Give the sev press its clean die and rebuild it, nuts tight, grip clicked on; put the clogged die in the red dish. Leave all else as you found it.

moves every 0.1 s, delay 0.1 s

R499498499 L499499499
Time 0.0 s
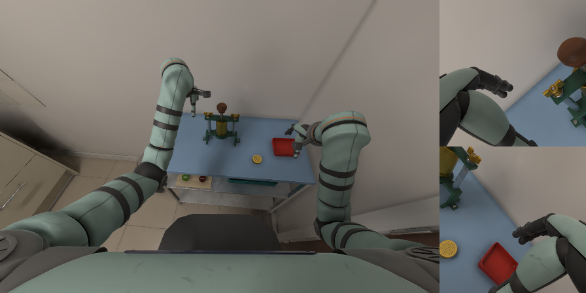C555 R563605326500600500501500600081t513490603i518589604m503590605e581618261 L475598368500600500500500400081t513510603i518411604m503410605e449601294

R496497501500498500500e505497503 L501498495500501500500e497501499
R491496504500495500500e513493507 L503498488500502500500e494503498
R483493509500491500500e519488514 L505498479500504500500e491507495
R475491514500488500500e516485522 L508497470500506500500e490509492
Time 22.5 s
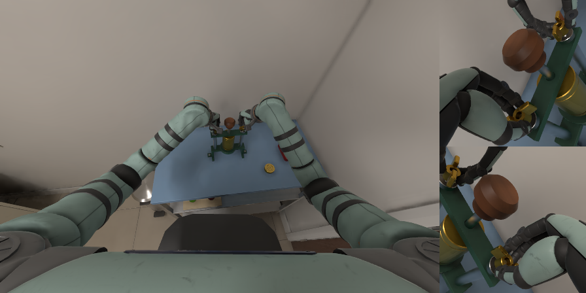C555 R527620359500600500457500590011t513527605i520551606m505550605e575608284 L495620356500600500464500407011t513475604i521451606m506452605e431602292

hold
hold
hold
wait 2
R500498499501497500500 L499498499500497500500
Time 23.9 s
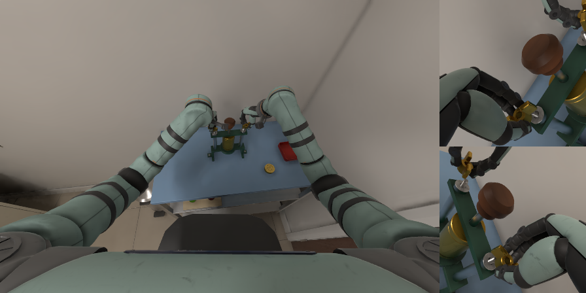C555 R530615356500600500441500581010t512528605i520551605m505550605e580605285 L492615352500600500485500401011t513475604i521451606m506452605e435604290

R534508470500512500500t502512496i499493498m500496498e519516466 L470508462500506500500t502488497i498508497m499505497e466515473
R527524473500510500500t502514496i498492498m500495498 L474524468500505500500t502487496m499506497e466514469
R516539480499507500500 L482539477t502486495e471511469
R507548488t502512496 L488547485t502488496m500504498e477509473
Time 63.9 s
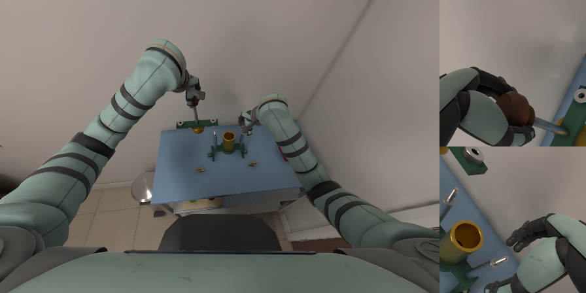C555 R528613349500600501467499594049t513507605i520568605m505570605e579608281 L480580353493599511476509403028t513482604i520441605m506442605e420579305

R537498478500492500500t500503500i500496500m500495500 L544496504t501490498m499505498
R528499483500494499500t500503500m500497500 L541496503
R518499489499496499500t500500499i501500500m500499500 L537496503501500500500
R508498494t500509499i500497500m500496499 L529498502
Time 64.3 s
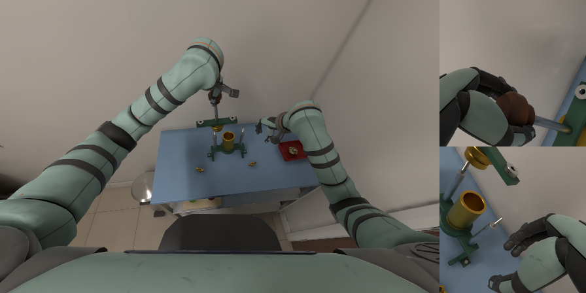C555 R543613341500600501456499590034t513515605i520561605m505562605e592609271 L499580355491599511477509403028t514482604i520441605m505442605e434576310

Rt500502500i500499500m500499500 L522501501
Rt500506499i499497499m500497499 L514506500
Rt500499500i500501500m500501500 L508512499500500500500
L503514499
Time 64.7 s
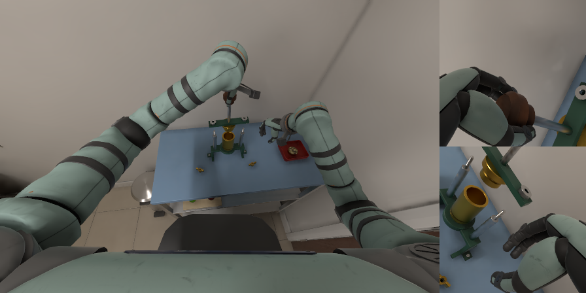C555 R546613340500600500455500589027t513520604i520559605m505560605e594609270 L509582357491599512477510403028t514482604i520441605m505442605e443574311

L501513498
L499508498
L498502498
hold
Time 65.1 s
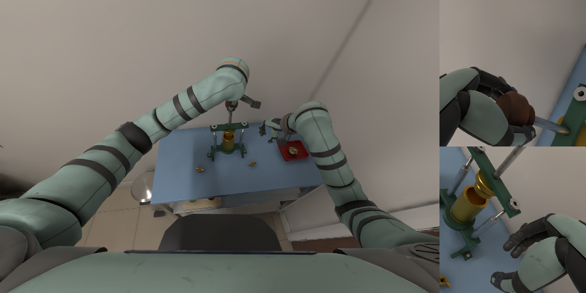C555 R546613339500600500455500589029t513519604i520560605m505561605e594609270 L511590357490599512477509403028t514482604i520441605m505443605e443577309

L499496498
Lt499490498
hold
hold
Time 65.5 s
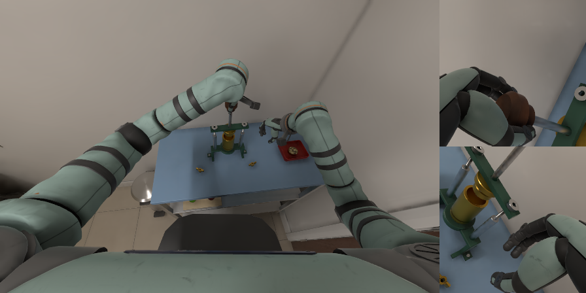C555 R546613340500600500455500589029t513519604i520560605m505561605e594609270 L511590357490599512477509403028t514482604i520441605m505443605e443578309

hold
L498495498
R498498499 L497495498
hold
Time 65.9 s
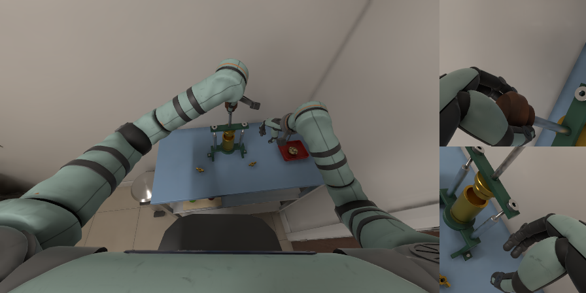C555 R546613340500600500455500589029t513519604i520560605m505561605e594609270 L511590357490599512477509403027t513482604i520441605m505443605e443578309

hold
R499498498
hold
hold
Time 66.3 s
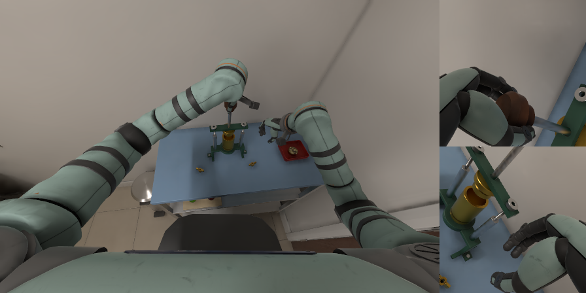C555 R546613340500600500455500589029t513519604i520560605m505561605e594609270 L510590357490599512477509403027t513482604i520441605m505443605e443578309

L500496498
L500497498
hold
L499497497
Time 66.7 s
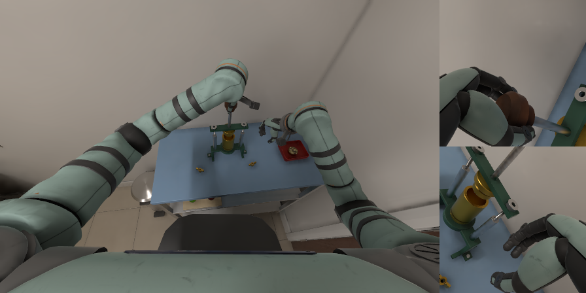C555 R546613340500600500455500589029t513519604i520560605m505561605e594609270 L510590357490599512477509403027t513482604i520441605m505443605e443578309

L500497497
L500499498
L499501498
L499502498
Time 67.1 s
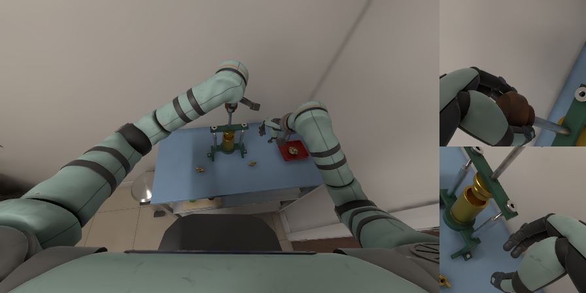C555 R546613340500600500455500589029t513519604i520560605m505561605e594609270 L511591357490599512477509403027t513482604i520441605m505443605e443578309

L499502498
L499500498
hold
hold
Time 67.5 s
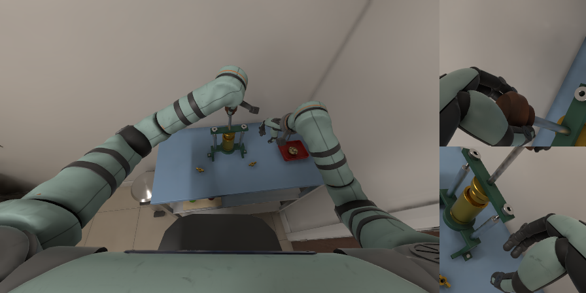C555 R546613340500600500455500589029t513519604i520560605m505561605e594609270 L511594356490599512477509403027t513482604i520441605m505443605e443580308

hold
hold
hold
hold
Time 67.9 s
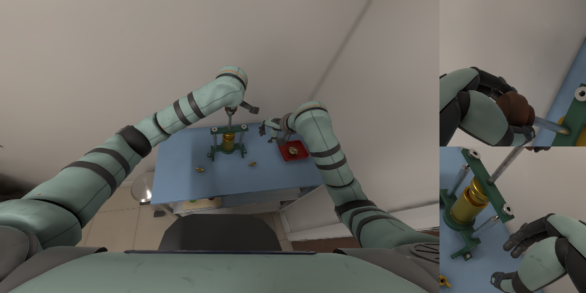C555 R546613340500600500455500589029t513519604i520560605m505561605e594609270 L511594356490599512477509403027t513482604i520441605m505443605e443580308

L498496499
hold
L498496498
L498496498t499490499m501504499
L498497498
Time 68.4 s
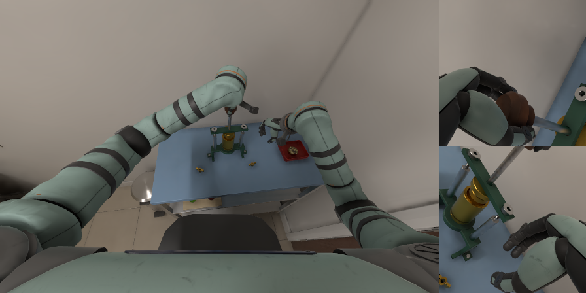C555 R546613340500600500455500589029t513519604i520560605m505561605e594609270 L510594357490599512477509403027t513482604i520441605m505443605e442580308

L499499498
L499500498
L499500498
L499499499
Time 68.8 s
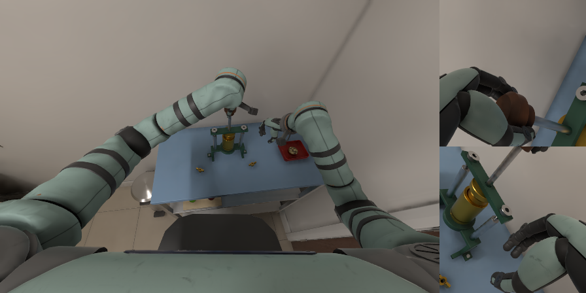C555 R546613340500600500455500589029t513519604i520560605m505561605e594609270 L510595357490599512477509403028t512482605i521441605m506442605e442580308

L499498499
L499497498
hold
hold
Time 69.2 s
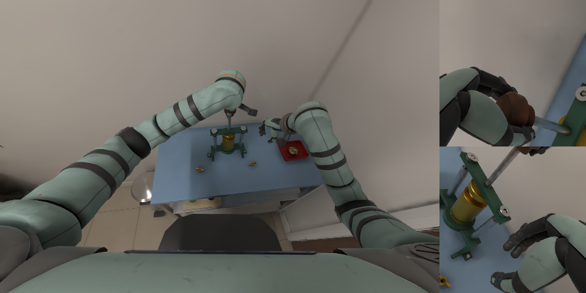C555 R546613340500600500455500589029t513519604i520560605m505561605e594609270 L510596357490599512477509403028t512482605i521441605m506442605e442581308

L500498498
L501502499
L500505499500500500500
L499507499
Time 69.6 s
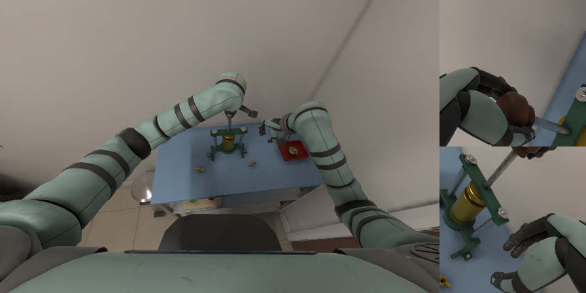C555 R546613340500600500455500589029t513519604i520560605m505561605e594609270 L511597357490599512477509403028t512482605i521441605m506442605e442581308

L499511499499500498500t501489498
L499516499498501495500
L498521499497501494500
L498524499497500494500
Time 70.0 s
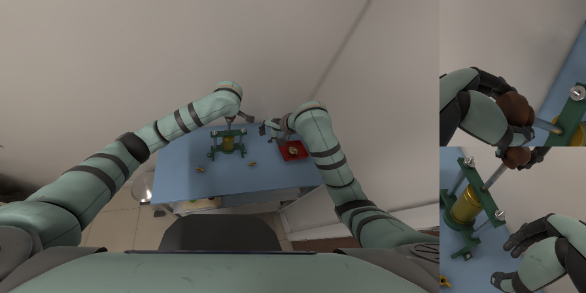C555 R546613340500600500455500589029t513519604i520560605m505561605e594609271 L511605357495599509477508403028t512482604i521441605m506442605e440584307

L498520499498500496500
L499512499499500498500
L499504498
hold
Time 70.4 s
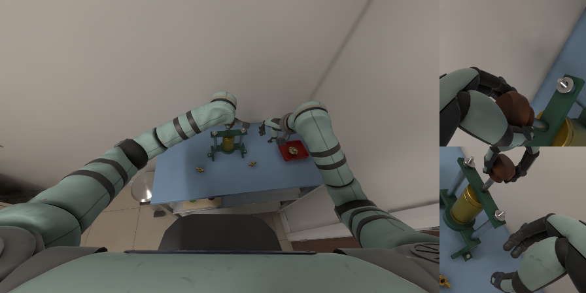C555 R546613340500600500455500589029t513519604i520560605m505561605e594609270 L511613357499600506477506403028t512482604i521441605m506442605e438588304

hold
hold
R499506499 L499498499500501500500t501495499i499503499m500502499
R498514499 Lt499500500i500501500m500501500
R497525498 Lt500501500i500499500m500499500
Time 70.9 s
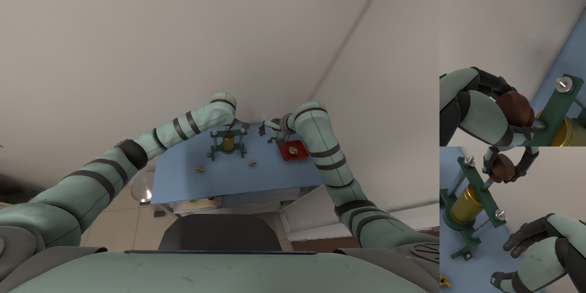C555 R546613340500600500455500589029t513519604i520560605m505561605e593609270 L511613357499600506477506403028t512482605i521441605m506442605e438588304

R497534498e490515480 Lt500501500i500498500m500498500
R497541498 Lt500501500i500498500m500497500
R496544499 Lt500502500i500497500m500497500
R496545499 Lt500508500i500491500m500491500
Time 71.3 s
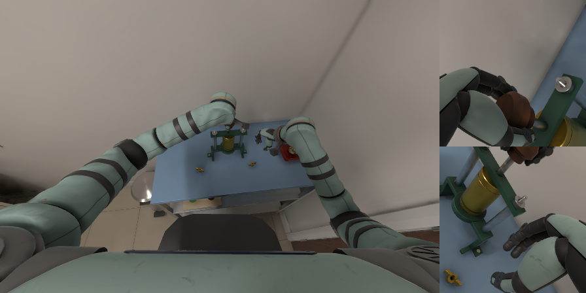C555 R545629340500600499455501589029t513519604i520560605m505561605e590615262 L511613357499600506476506403033t512485605i521439605m506440605e438588304

R496545499 Lt501515499i499485500m500486500
R496543499 L499498499m500487500
R497538498 L500497499t500507500
R498528498 L500494499t500501500i500498500
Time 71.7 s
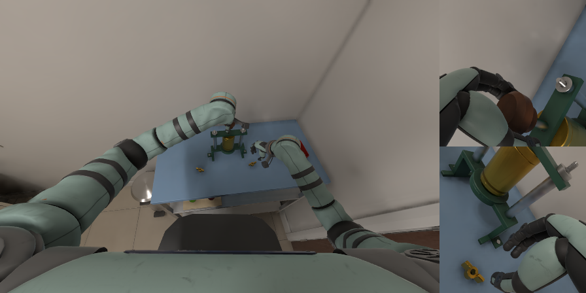C555 R543650340500600499455501589029t513519604i520560605m505561605e587618256 L511613357499600506477506403059t513497604i520425605m506427605e438588304

R498518499 L499491499
R499508499 L499486499
L497481498t500497500i500503500m500503500
L488480491t500491500i500509500m500509500
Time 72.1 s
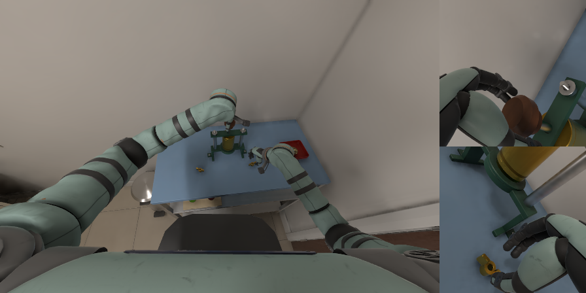C555 R543659340500600500455500589029t513519604i520560605m505561605e586619254 L511610357499600506477506403062t513498604i520423605m506424605e438587305

L478483483t500487500i500512500m500512500e479500498
L468495476t500488500i500512500m500512500
L460508471t500497500i500501500m500501500
L458518470t500494499i500502499m500503499
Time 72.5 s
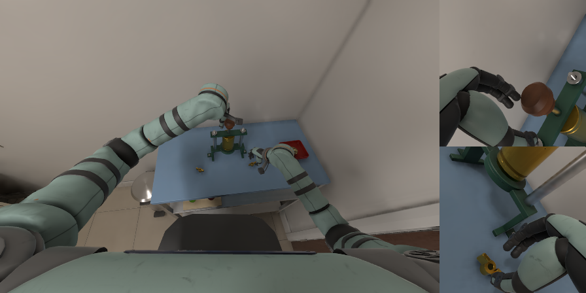C555 R543659340500600500455500589029t513519604i520560605m505561605e586619254 L502604351500600507477507403039t513487604i520435605m506435605e430588303

L460523471499500500500t500498500i500504500m500503500
L466531474498500500500t500501500i500501500m499500500
L473539479t500497500i500502500m500502500
L480546485498500501500t500499500i500502500
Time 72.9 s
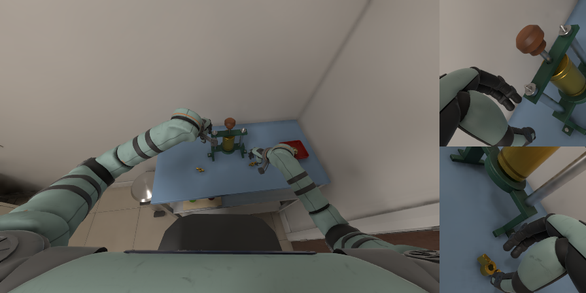C555 R543659340500600500455500589029t513519604i520560605m505561605e586619254 L486614340500600506477506403034t513484604i520438605m506438605e413596292

L486549489497500500500t500498500i500502500
L490551492t500493499i499504499m500504499e490510480
L492551494498500500500t500499500i500501500m500501500e493509483
L493549494498500500500t500501500e497509485
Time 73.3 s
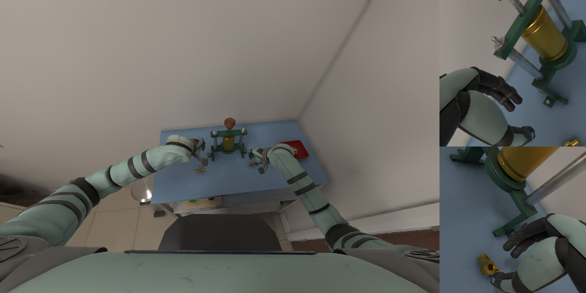C555 R543659340500600500455500589029t513519604i520560605m505561605e586619254 L479633335500600503477503403030t513482604i520439605m506439605e405602280

L493545494t500503501i500499501e499509487
L495535495499500500500e500507491
L497522496
L498510498
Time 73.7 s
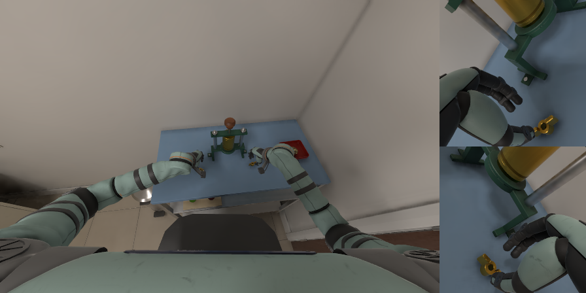C555 R543659340500600500455500589029t513519604i520560605m505561605e586619254 L476656333500600500476500403030t513482605i520440606m506440605e404605275

hold
hold
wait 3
R501499500 L501499500
L502499500
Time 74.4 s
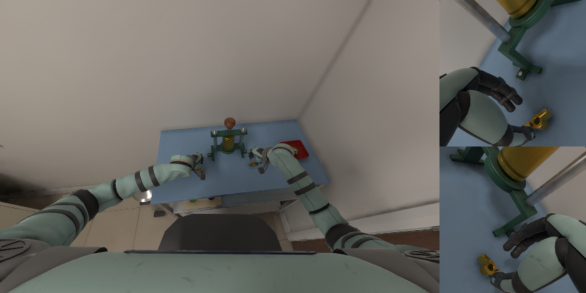C555 R543659340500600500455500589029t513519604i520560605m505561605e586619254 L475659332500600500476500403030t513482605i520440606m506440605e404606274

hold
hold
hold
R499502499500503501500 L499503499500501500500
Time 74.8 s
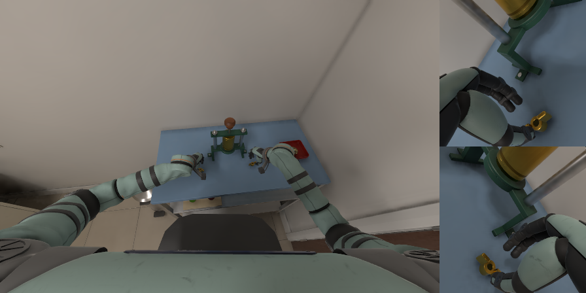C555 R543659340500600500455500589029t513519604i520560605m505561605e586619254 L476659332500600500476500403030t513482605i520440606m506440605e405606274

R499505499500505501500t500502500i500498500m500498500 L500509498500502500500t500496500i500504500m500502501
R499510500501506500500t500504500i500496500m500496500 L500513498500503500500t500494500i500506500m500504501
R498514500501506500500i500496500 L500514499t500494500i500506500m500505500
R499515499500504500500t500504500i500496500m500496500 L500514499t500495500i500506500m500506500
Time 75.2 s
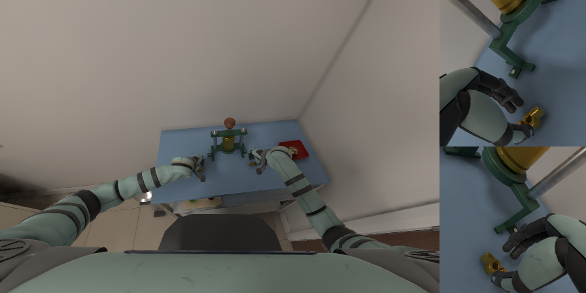C555 R543662340499600500461500592026t513520604i520558605m505559605e584620253 L476663332500600500474500404024t513479605i520443606m506442606e405607274

R500514499i500496500m500496500 L500511499t500495500i500506500m500506500
R500508499t500503500i500496500m500496500 L500505499t500500499i500506500m500506500
Rt499503500i500495500m500496500 Lt500501500i500502500m500506500
Rt499503500i500495500m500496500 L500499499i500501499m500506500
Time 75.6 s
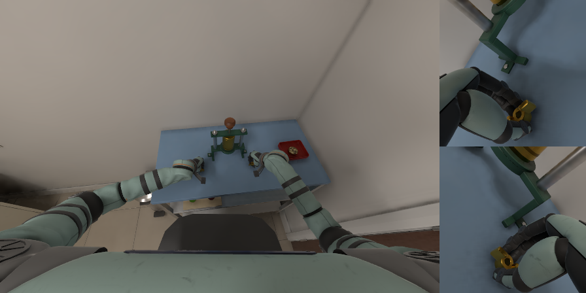C555 R543668340499600500464500593016t513525604i520553605m505554605e582621252 L476668332500600500473500404014t513475605i520449606m506450606e406608273

Rt500503500i500495500m500496500 Lt500499500i500503499m500501499
Rt500499500i500501500m500496500 Lt501492498i499506498m499502498
Rt501503499i499498499m500500499 Lt501487496i499507498m499503498
Rt501509497i499496498m500498498 Lt501486496i499507498
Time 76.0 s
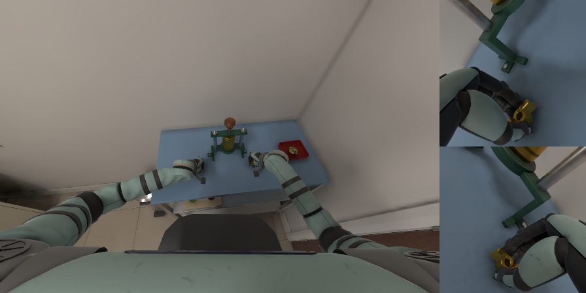C555 R543668340499600500464500593013t512524605i520551606m505550605e582621252 L476668332500600500473500404011t512476605i520451605m505453605e406608273

Rt501513496i499494498m500497498 Lm500504499
Rt501510498i499495499 Li498509497m500504498
Lt502489497
Rt501508498
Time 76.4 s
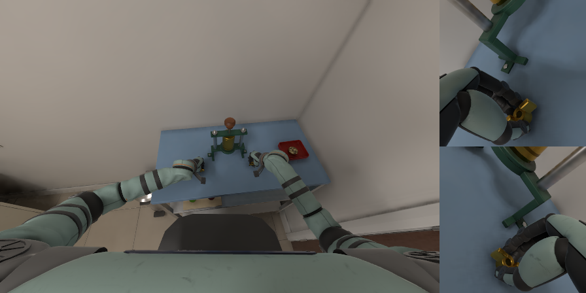C555 R543668340499600500464500593011t513527604i520550605m506551605e582621252 L476668332500600500473500404009t512474604i521451606m505453605e406608273

Lt503488497
hold
Lt503487496i498510497
hold
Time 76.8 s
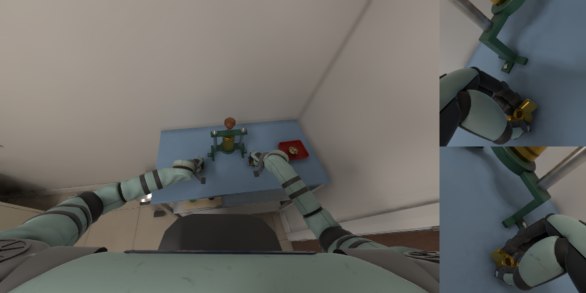C555 R543668340499600500464500593011t513527604i520550606m506551605e582621252 L476668332500600500473500404009t512474604i520451606m505454604e406608273

R500498499 L500497499
R500491499 L500490499
R500481500 L501481500
R499471501 L502471501500501500500e494490509
